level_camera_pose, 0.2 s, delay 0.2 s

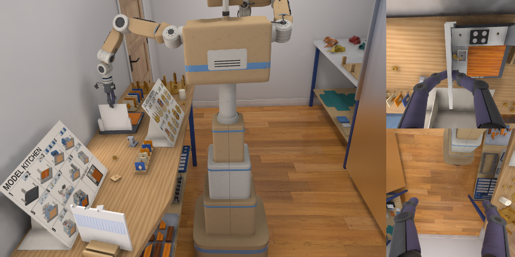R 294 560 2001, 0 100 0, -100 0 7, 126, tips 0 -74 146, 0 74 147. L -540 766 1721, 0 100 -2, 6 2 100, 1, tips 0 8 145, 0 -10 146. Base. Camera 959, -3 49 87, 100 7 0
R574640750500600500400500507126t500500500i500500500 L365692680500600498506502600001t500500500i500500500 B500500500

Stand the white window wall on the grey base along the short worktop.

L365693680500600498506502600000t500476486i500536476
